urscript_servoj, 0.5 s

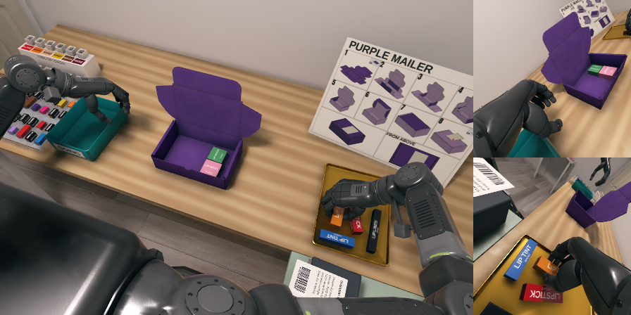R joints 50 66 -67 72 118 -74 -99, 402 -410 29, 0 0 -100, -3 100 0, 22, tips 16 29 124, 21 65 125, 4 65 125, -13 64 122, -28 63 110. L joints 14 41 -4 116 66 -75 -2, 428 232 144, 0 -28 -96, -86 49 -14, 36, tips 15 -21 124, 21 -72 125, 4 -72 125, -12 -73 122, -28 -75 109. Torso joints 335. Base. Camera 9 -253 754, 54 18 -83, 33 -94 2
servoj([0.8804, 1.1530, -1.1696, 1.2558, 2.0618, -1.2886, -1.7338]) # right
rq_move(198) # right
set_thumb([0.016, 0.029, 0.124]) # right
set_index([0.021, 0.065, 0.125]) # right
set_middle([0.004, 0.065, 0.125]) # right
set_ring([-0.013, 0.064, 0.122]) # right
set_little([-0.028, 0.063, 0.110]) # right
servoj([0.2408, 0.7212, -0.0639, 2.0174, 1.1493, -1.3071, -0.0317]) # left
rq_move(159) # left
set_thumb([0.015, -0.021, 0.124]) # left
set_index([0.021, -0.072, 0.125]) # left
set_middle([0.004, -0.072, 0.125]) # left
set_ring([-0.012, -0.073, 0.122]) # left
set_little([-0.028, -0.075, 0.109]) # left
set_torso([0.335])
set_base([0.000, 0.000, 0.0000])

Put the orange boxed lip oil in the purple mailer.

servoj([0.9494, 1.2200, -1.1216, 1.3578, 2.0570, -1.3716, -1.6286]) # right
rq_move(236) # right
set_thumb([0.016, 0.043, 0.120]) # right
set_index([0.021, 0.057, 0.123]) # right
set_middle([0.004, 0.063, 0.124]) # right
set_ring([-0.012, 0.061, 0.121]) # right
servoj([0.2418, 0.7211, -0.0647, 2.0169, 1.1491, -1.3078, -0.0312]) # left
set_index([0.021, -0.073, 0.125]) # left
set_middle([0.004, -0.073, 0.125]) # left
set_little([-0.027, -0.075, 0.109]) # left
